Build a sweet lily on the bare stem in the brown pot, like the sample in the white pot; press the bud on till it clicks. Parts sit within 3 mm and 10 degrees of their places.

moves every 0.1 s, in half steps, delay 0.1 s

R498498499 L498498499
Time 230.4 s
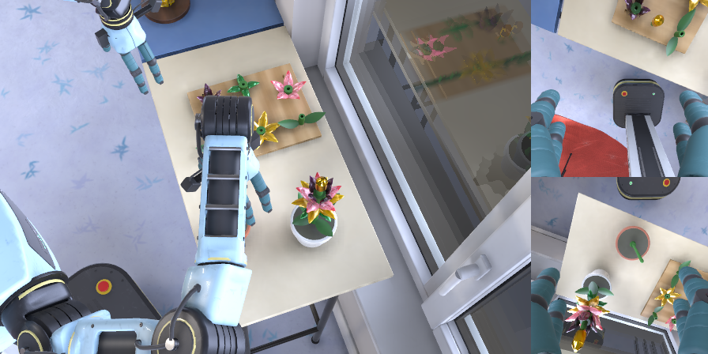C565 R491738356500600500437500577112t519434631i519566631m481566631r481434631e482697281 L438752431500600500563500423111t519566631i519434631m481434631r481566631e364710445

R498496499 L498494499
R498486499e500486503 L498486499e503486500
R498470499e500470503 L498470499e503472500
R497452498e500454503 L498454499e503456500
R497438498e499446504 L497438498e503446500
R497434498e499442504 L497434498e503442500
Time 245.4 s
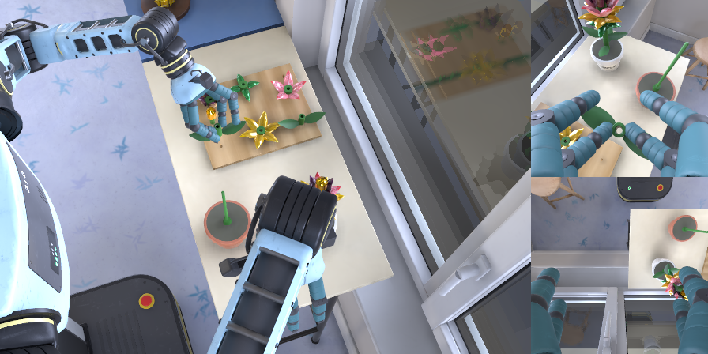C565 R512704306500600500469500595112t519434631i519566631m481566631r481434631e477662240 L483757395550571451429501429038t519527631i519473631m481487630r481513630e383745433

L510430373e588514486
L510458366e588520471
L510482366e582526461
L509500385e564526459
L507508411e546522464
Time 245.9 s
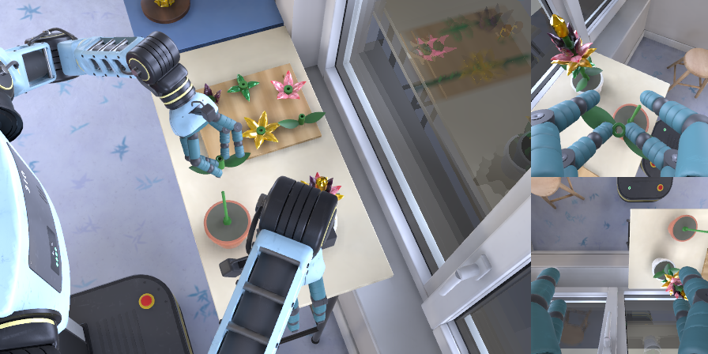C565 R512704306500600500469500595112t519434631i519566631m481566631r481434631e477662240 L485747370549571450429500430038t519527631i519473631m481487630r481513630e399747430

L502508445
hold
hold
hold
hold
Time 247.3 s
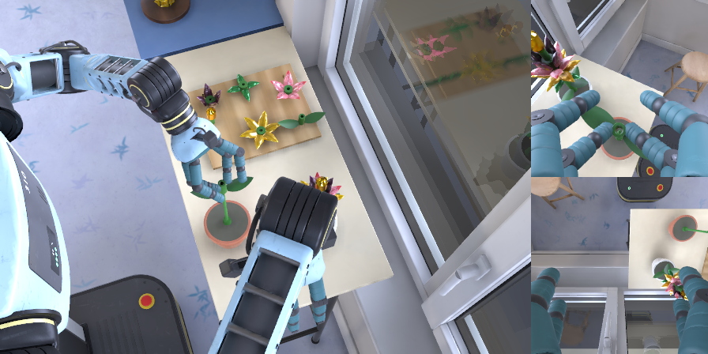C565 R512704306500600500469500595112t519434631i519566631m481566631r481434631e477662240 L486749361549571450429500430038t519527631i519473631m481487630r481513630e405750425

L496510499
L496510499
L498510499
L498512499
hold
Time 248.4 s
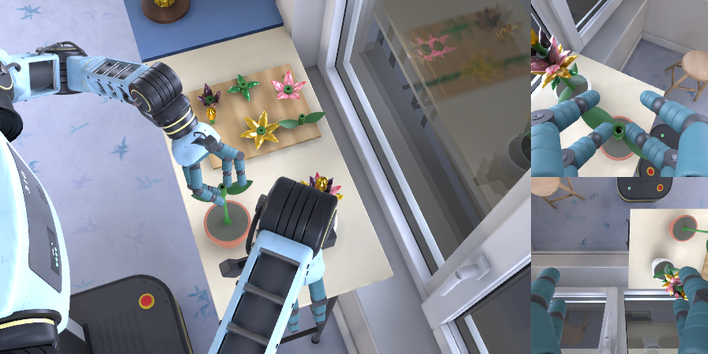C565 R512704306500600500469500595112t519434631i519566631m481566631r481434631e477662240 L486752361549571450429500430038t519527631i519473631m481487630r481513630e403751425

L498570499
L496590499e455518488
L496606501
L496612501
L498608501
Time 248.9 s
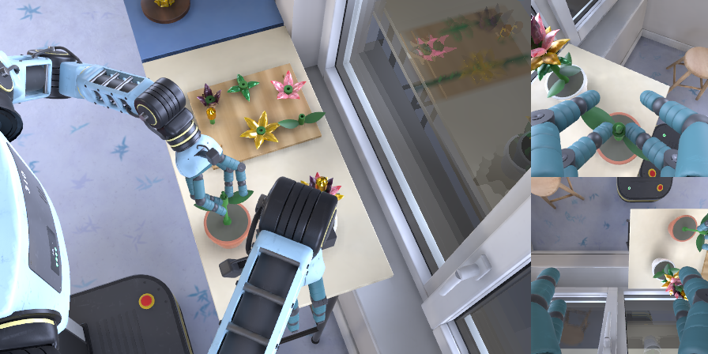C565 R512704306500600500469500595112t519434631i519566631m481566631r481434631e477662240 L486766361549571449428500430038t519527631i519473631m481487630r481513630e396753424

L496596499
L496576499
L496556499
L498534501
hold
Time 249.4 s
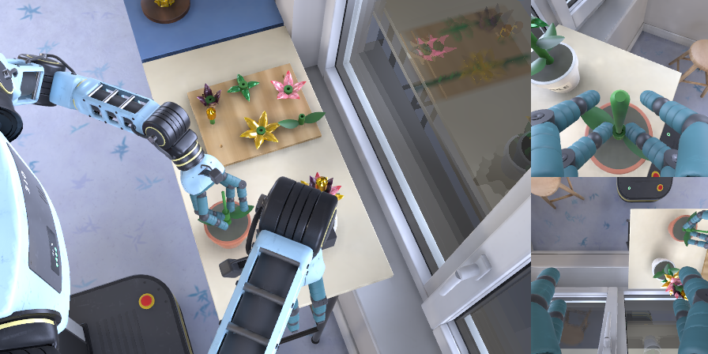C565 R512704306500600500469500595112t519434631i519566631m481566631r481434631e477662240 L486784361549571449428500430038t519527631i519473631m481487630r481513630e391755422

hold
hold
hold
L498498499m500506498r500493498
L498496499m500502499r500498499
Lt500501500i500499500m500499500r500501500
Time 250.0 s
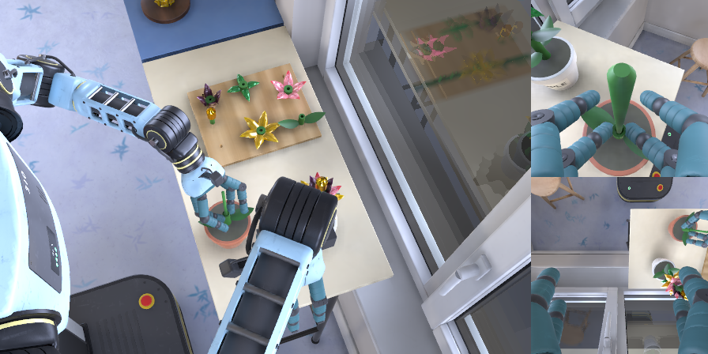C565 R512704306500600500469500595112t519434631i519566631m481566631r481434631e477662240 L486786361549571450429500430038t519527631i519473631m481487630r481513630e390755422

L498492501t500504500i500496500m500497500r500503500
L487484509t500505500i500495500m500495500r500505500
L476470523500498500500t500501500i500499500m500496500r500504500e479486517
L462450544500494500500t500498500m500488500r500511500e463472532
L456430565501488502500t500498500r500511501
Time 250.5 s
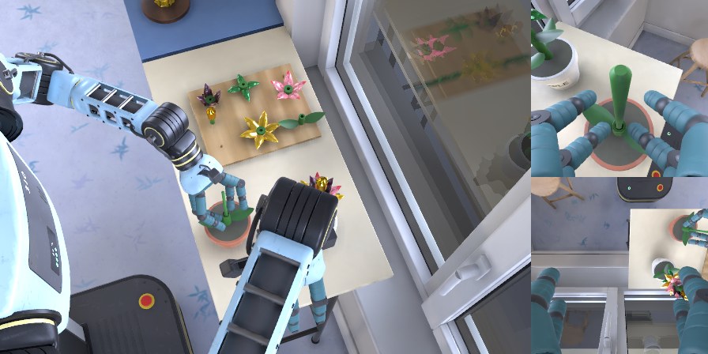C565 R512704306499600500469500595112t519434631i519566631m481566631r481434631e477662240 L485784362549571450429500430045t519531631i519470631m481482631r481517630e389754423

L472426586503480505500
L497432600504472507500
L536456608504466509500m500498500
L567482608504462509500r500502500
L586506607504460509500
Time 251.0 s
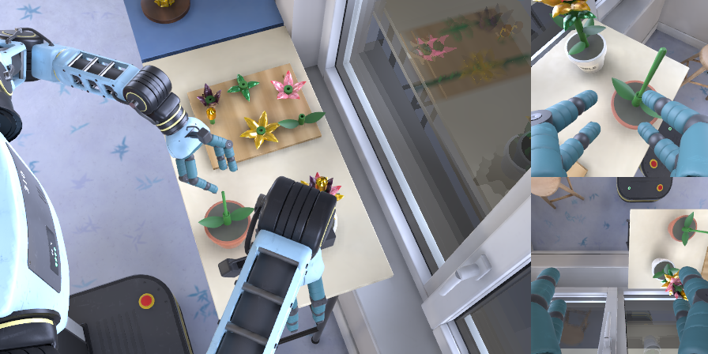C565 R512704306500600500469500595112t519434631i519566631m481566631r481434631e477662240 L482771379554573458439499421042t519529631i519471631m481472631r481528631e383746431

L593522603504460509500r500501500e564518485
L594536601506460510500e568520478
L594544599506460510500
L592548598506460510500
L593552596506458508500
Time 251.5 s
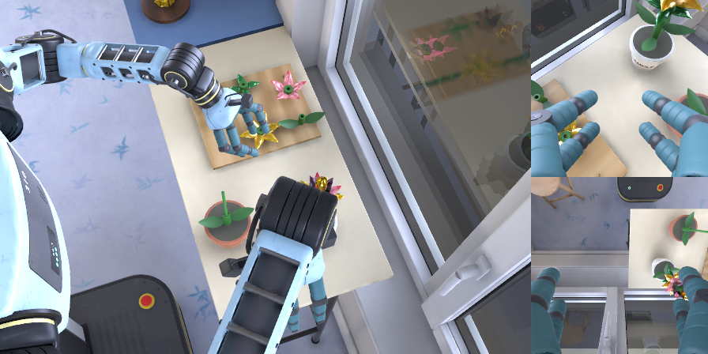C565 R512704306500600500469500595112t519434631i519566631m481566631r481434631e477662240 L500776400557578474462497408042t519529631i519471631m481471631r481529631e395748429

L593554596506458508500
L593554596506460508500
L589554595506462508500
L584550590506466508500e594486464
L573542579505476505500e585482466
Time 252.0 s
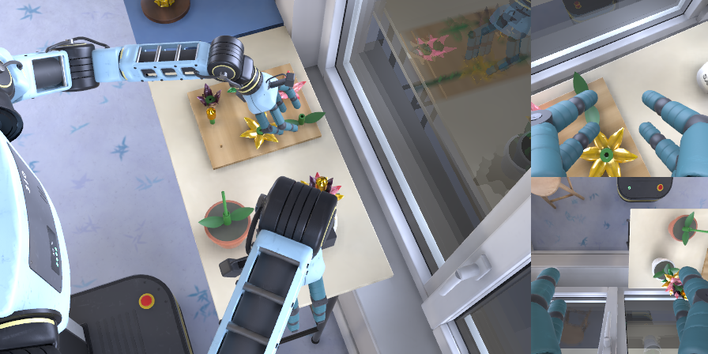C565 R512704306500600500469500595112t519434631i519566631m481566631r481434631e476662239 L519787420556582491488498401042t519529631i519471631m481471631r481529631e411748425

L557534560505484503500
L534522538
L516510519
L504504507502498499500
hold
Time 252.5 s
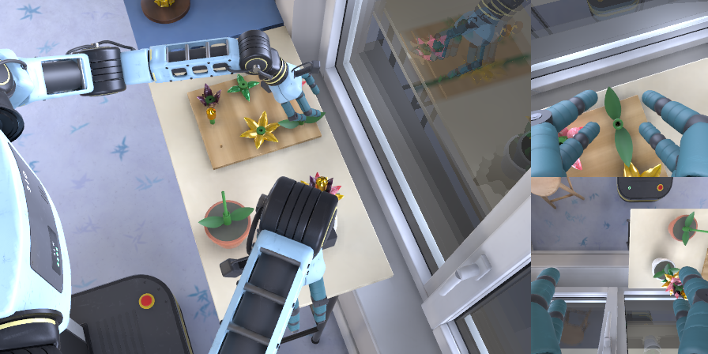C565 R512704306500600500469500595112t519434631i519566631m481566631r481434631e476662239 L530793432554584499499500400042t519529631i519471631m481471631r481529631e424745420

hold
hold
L501514498
L501530498
L501546498
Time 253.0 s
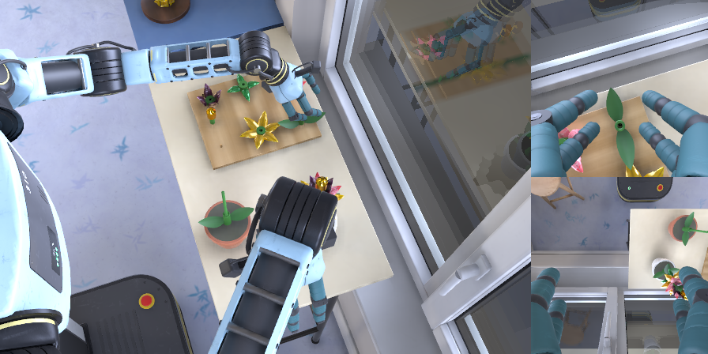C565 R512704306500600500469500595112t519434631i519566631m481566631r481434631e476662239 L530794432554584500500500400042t519529631i519471631m481471631r481529631e424745420

L498554499
L498550499
L498542499
hold
L496512499
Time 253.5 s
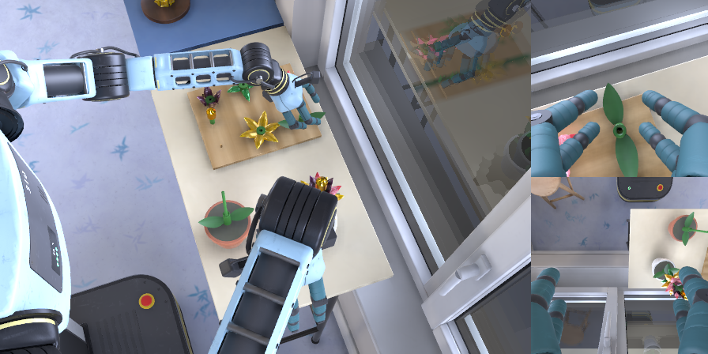C565 R512704306500600500469500595112t519434631i519566631m481566631r481434631e476662239 L530804432554584500500500400042t519529631i519471631m481471631r481529631e426746417

hold
hold
hold
Lm500507500r500492500
Lm500507501
Lm500509499r500490498
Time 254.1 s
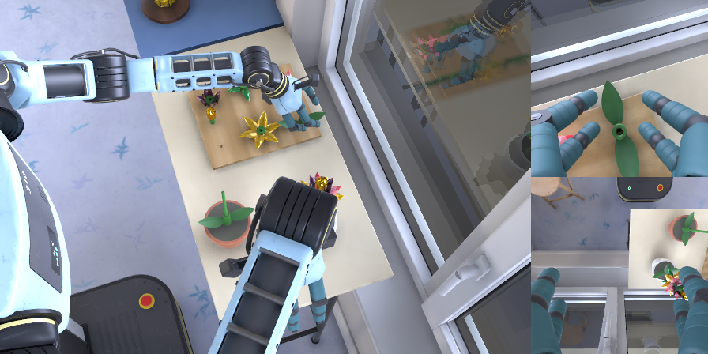C565 R512704306500600500469500595112t519434631i519566631m481566631r481434631e476662239 L530805432554584500500500400042t519529631i519471631m481473631r481527631e426746417

Lm500510498r500490498
Lm500510498r500490498
Lm500509498r500491498
Lm500509498r500492498
Lm500509498r500491498
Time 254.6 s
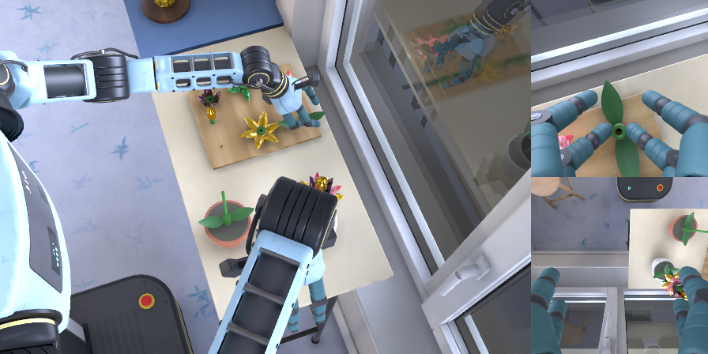C565 R512704306500600500469500595112t519434631i519566631m481566631r481434631e476662239 L530805432554584500500500400042t519529631i519471631m481486629r481514629e426746417

hold
hold
hold
L498480499
L498458499500502500500
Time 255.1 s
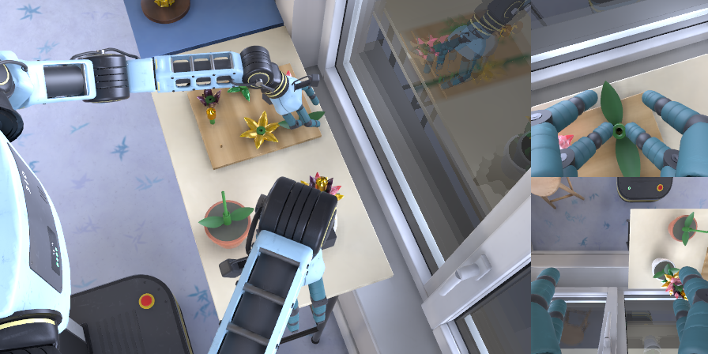C565 R512704306500600500469500595112t519434631i519566631m481566631r481434631e476662239 L530805432554584500500500400042t519529631i519471631m481487630r481513630e426746417

L495424495500508500500
L492400490500518500500
L485388478500530500500e489482528
L479388468500540500500e489482528
L474396458500548500500e490482524
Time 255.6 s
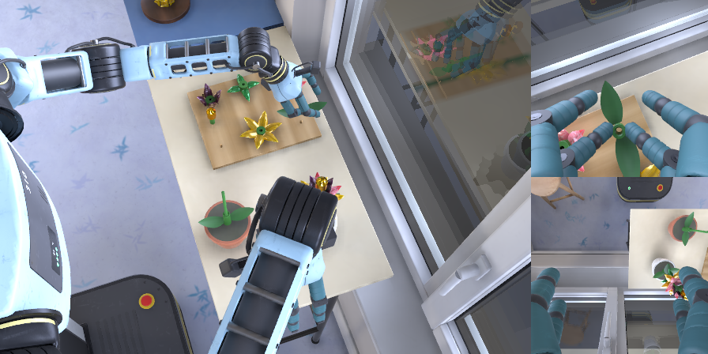C565 R512704306499600500469500595112t519434631i519566631m481566631r481434631e476662239 L529789430554584495490501401042t519529631i519471631m481487630r481513630e423744421

L470406449498552499500
L464418441498554499500
L459426434498554499500
L454434428498554499500
L451438425499552502500
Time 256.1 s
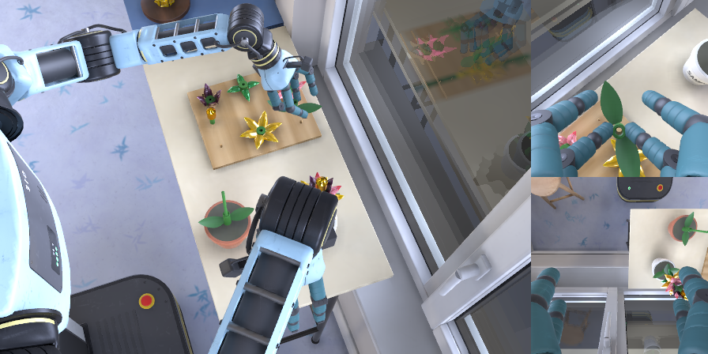C565 R512704306499600500469500595112t519434631i519566631m481566631r481434631e476662239 L523772419550584477457501410042t519529631i519471631m481487630r481513630e420741426

L450442423499554502500
L450444423499554502500
L450444423498554501500
L450444423498554501500e513494497
L450442423498554501500
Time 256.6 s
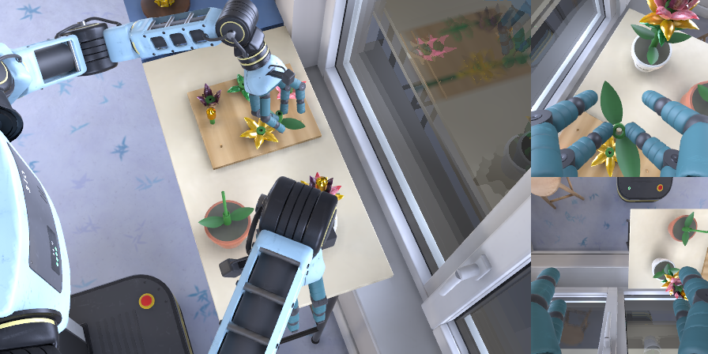C565 R512704306499600500469500595112t519434631i519566631m481566631r481434631e476662239 L513761404538584462428501430042t519529631i519471631m481487630r481513630e419739429

L448444422498554501500
L448446421498554499500
L446448420500554500500
L445454418500554500500
L443462417499554502500
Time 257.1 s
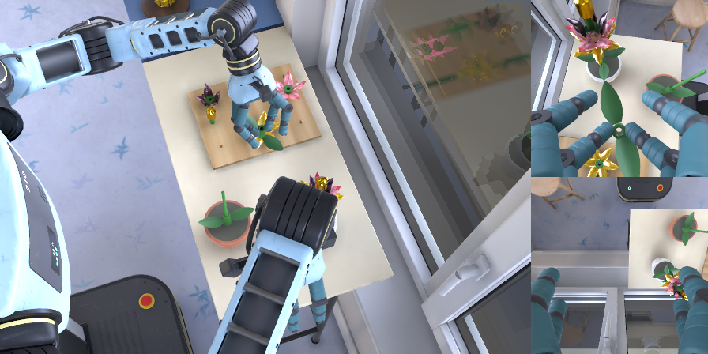C565 R512704306500600500469500595112t519434631i519566631m481566631r481434631e476662239 L503751388523584451408501460042t519529631i519471631m481487630r481513630e422738428

L441472415498552501500e524484494
L441482410498552501500e520478501
L436494405498548501500e516482502
L433506400498542501500e514494493
L439512410498532501500e510508486
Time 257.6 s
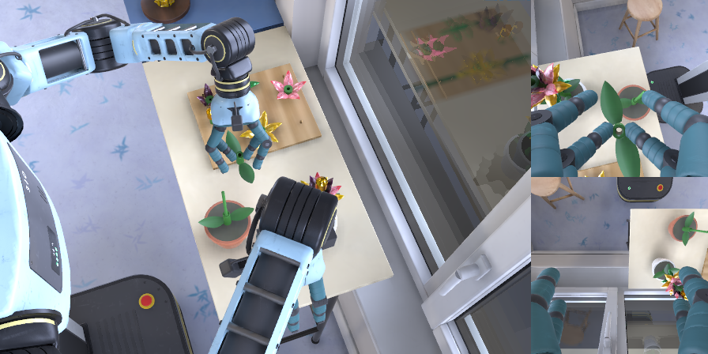C565 R512704306499600500469500595112t519434631i519566631m481566631r481434631e476662239 L492747371505584446400501493042t519529631i519471631m481487630r481513630e426735428

L451516427
L468512455
hold
L492502492500502500500
L497500497500502500500
